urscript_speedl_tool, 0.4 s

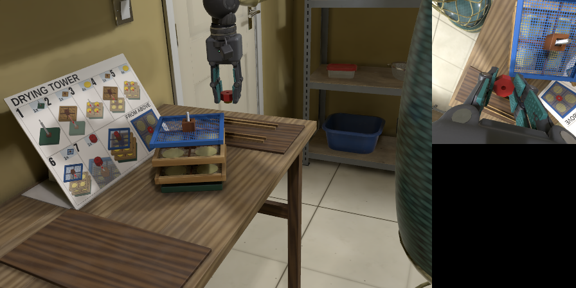R 3 365 1075, 0 100 1, -97 0 23, 34. Camera 560, -3 43 90, 100 7 0

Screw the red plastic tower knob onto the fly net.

speedl(in_tool([0.170, 0.141, -0.093, -0.01, -0.01, -0.61]), a=5)
rq_move(199)
